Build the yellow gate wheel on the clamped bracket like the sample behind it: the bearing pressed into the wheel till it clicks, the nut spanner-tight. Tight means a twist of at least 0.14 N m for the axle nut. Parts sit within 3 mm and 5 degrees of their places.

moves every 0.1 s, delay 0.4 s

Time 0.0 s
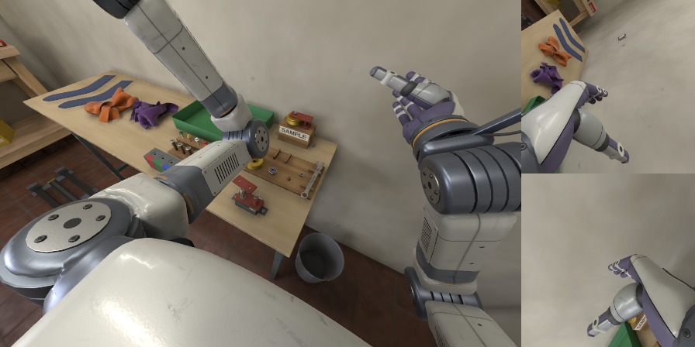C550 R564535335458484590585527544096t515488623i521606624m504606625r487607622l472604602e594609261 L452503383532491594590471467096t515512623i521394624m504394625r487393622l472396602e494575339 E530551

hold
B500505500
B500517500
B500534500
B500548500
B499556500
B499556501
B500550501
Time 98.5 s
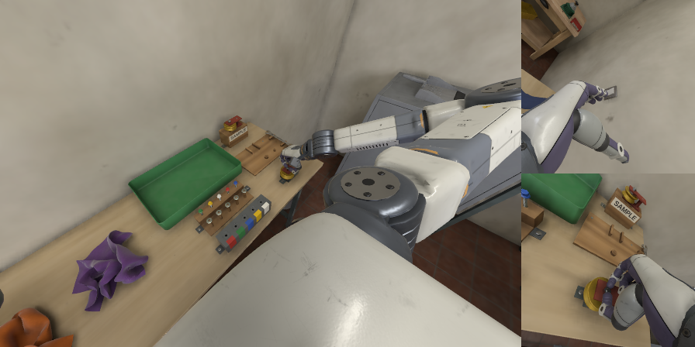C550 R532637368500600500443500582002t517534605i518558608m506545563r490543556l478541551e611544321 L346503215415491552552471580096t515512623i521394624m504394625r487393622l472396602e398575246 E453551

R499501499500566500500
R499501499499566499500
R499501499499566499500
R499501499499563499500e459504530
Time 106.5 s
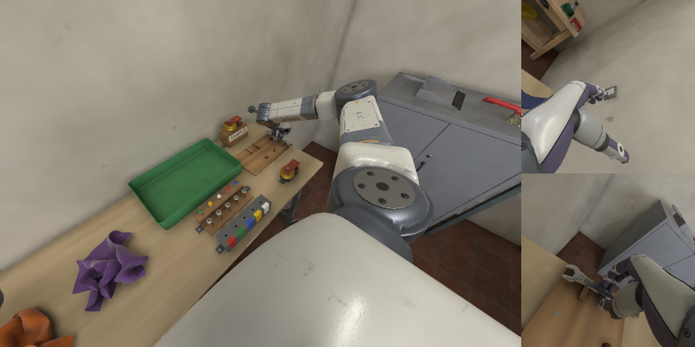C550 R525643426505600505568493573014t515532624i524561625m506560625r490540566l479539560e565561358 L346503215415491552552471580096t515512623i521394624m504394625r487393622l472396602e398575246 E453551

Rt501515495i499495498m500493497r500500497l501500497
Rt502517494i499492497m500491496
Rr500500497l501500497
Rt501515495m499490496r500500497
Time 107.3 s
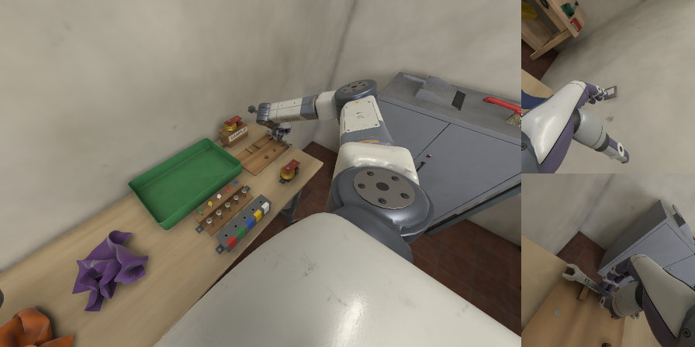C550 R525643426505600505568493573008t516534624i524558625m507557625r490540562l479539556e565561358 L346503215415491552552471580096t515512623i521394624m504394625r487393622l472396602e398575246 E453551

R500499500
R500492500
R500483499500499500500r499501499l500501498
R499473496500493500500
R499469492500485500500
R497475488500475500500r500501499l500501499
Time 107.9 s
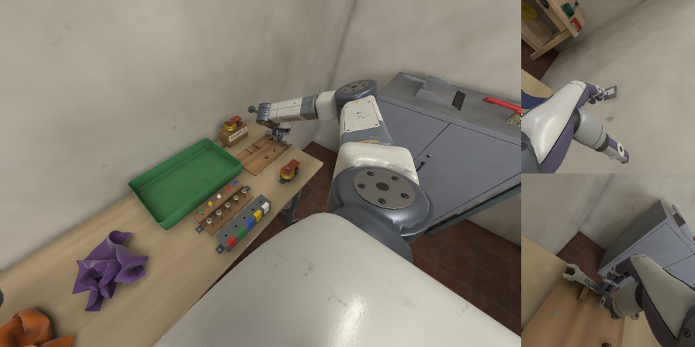C550 R525643426505600505568493573008t516534624i524558625m506557625r490541558l479540553e565561358 L346503215415491552552471580096t515512623i521394624m504394625r487393622l472396602e398575246 E453551

R496486484500468500500
R495495480500460500500
R494498479500456500500
R494499477500453500500
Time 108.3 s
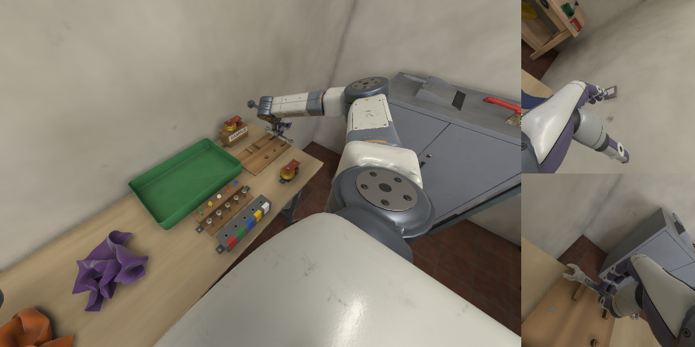C550 R525634425504600505560493579008t516534624i524558625m506557625r490542557l478541551e571558356 L346503215415491552552471580096t515512623i521394624m504394625r487393622l472396602e398575246 E453551

R494499477500453501500
R494499478499455501500
R494499481499459501500
R495499483500462500500
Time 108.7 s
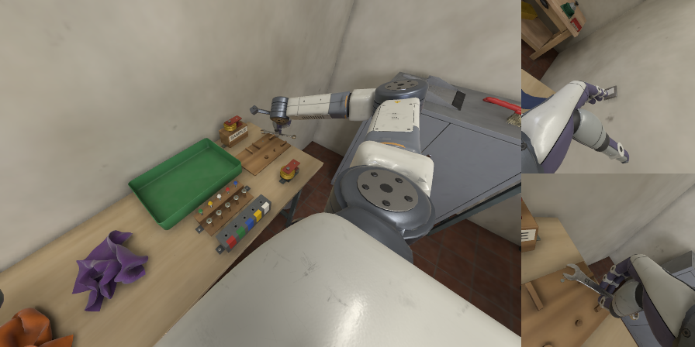C550 R523630418502600507513493599008t516534624i524558625m506557625r490542556l478542551e586556348 L346503215415491552552471580096t515512623i521394624m504394625r487393622l472396602e398575246 E453551

R496499485500466501500
R496499485500468501500
R495499486500468500500
R496500486500467500500
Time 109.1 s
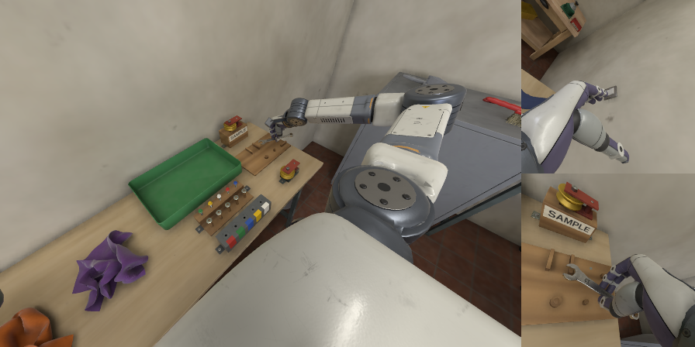C550 R520630409497600506454494588008t516534624i524558625m506557625r490542556l478542551e597555340 L346503215415491552552471580096t515512623i521394624m504394625r487393622l472396602e398575246 E453551

R495500485500467500500
R495499483500465500500
R493498480500459500500
R492498478499454501500
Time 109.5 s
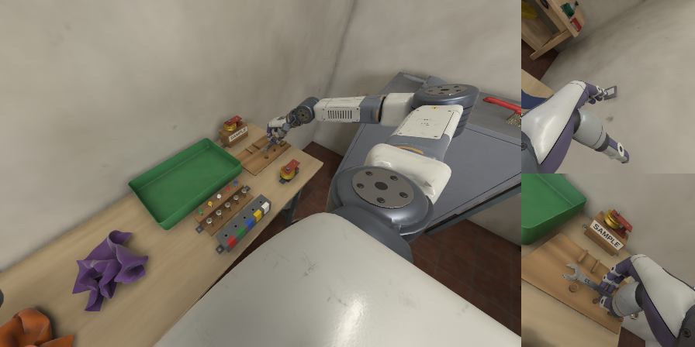C550 R518630403495600504420493559008t516534624i524558625m506557625r490542556l478542551e599554337 L346503215415491552552471580096t515512623i521394624m504394625r487393622l472396602e398575246 E453551

R492499477499450501500
R492499478500452500500
R493500481500458500500e474499520 Le500500500
R494503483500463499500
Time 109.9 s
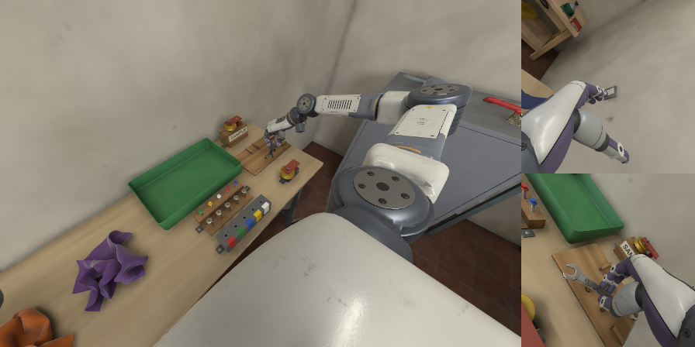C550 R517629396494600501401494515008t516534624i524558625m506557625r490542556l478542551e596555340 L346503215415491552552471580096t515512623i521394624m504394625r487393622l472396602e398575246 E453551

R495508486500468499500
R497512488499477499500
R499508494499488500500
hold
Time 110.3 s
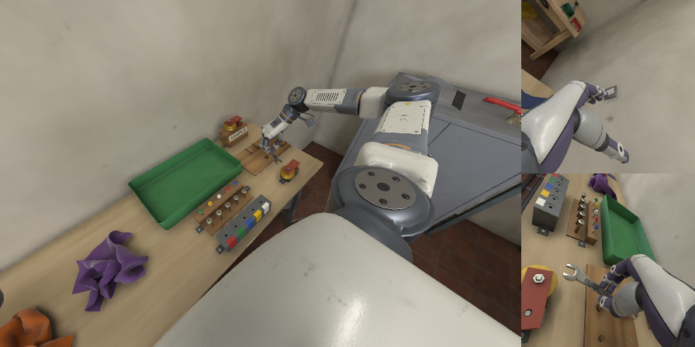C550 R514629387493600497412493453008t516534624i524558625m506557625r490542556l478542551e588556347 L346503215415491552552471580096t515512623i521394624m504394625r487393622l472396602e398575246 E453551

hold
hold
R502502500500501500500
R504505499500502500500
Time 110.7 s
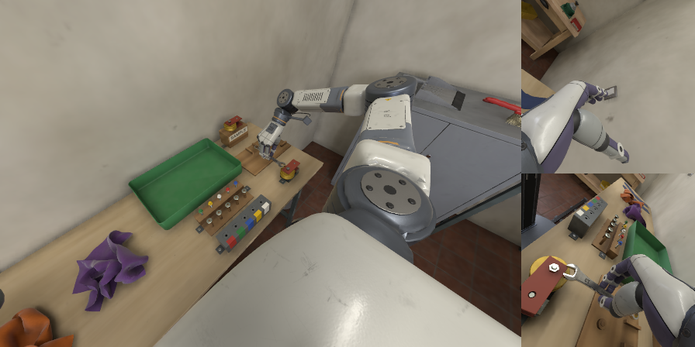C550 R512632383495600495433493426008t516534624i524558625m506557625r490542556l478542551e580556352 L346503215415491552552471580096t515512623i521394624m504394625r487393622l472396602e398575246 E453551

R507505498
R508502496500502500500
R508500496
R507500495
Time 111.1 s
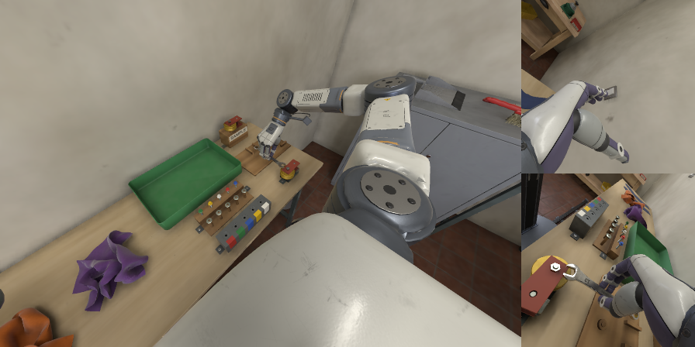C550 R512633383495600495433493426008t516534624i524558625m506557625r490542556l478542551e580556352 L346503215415491552552471580096t515512623i521394624m504394625r487393622l472396602e398575246 E453551

R507500495
R507500495
hold
Rm499490495r500501500
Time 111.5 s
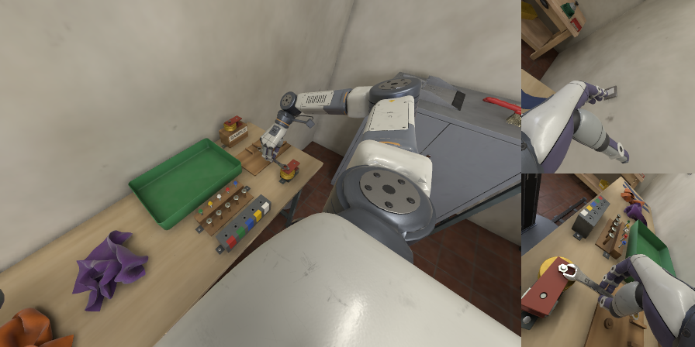C550 R515634381495600495431493428008t516534624i524558625m506557625r490542556l478542551e582556350 L346503215415491552552471580096t515512623i521394624m504394625r487393622l472396602e398575246 E453551

hold
hold
R504500502500506500500
R506500504500511500500
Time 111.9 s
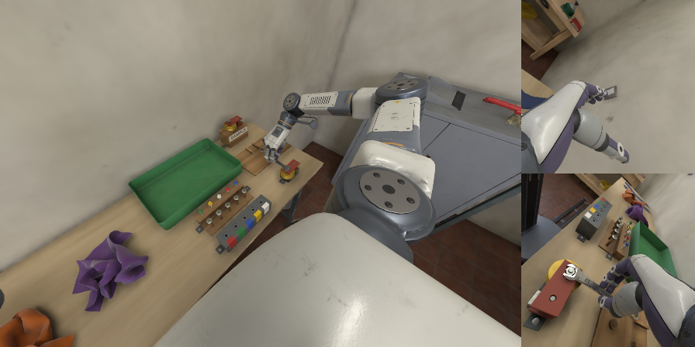C550 R518634380495600495431493428008t515534624i524558625m506557625r490542556l478542551e585556349 L346503215415491552552471580096t515512623i521394624m504394625r487393622l472396602e398575246 E453551

R508499506500515500500
R508499505500515500500
R509500505500516500500
R508500504500514500500
